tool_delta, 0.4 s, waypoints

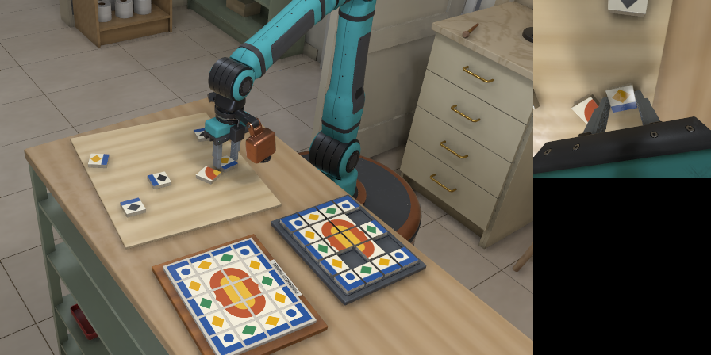R -18 935 1315, 0 100 0, 73 0 69, 44. Camera 1824, 5 60 80, 100 -9 0

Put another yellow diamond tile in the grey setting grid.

R498501483500500499490
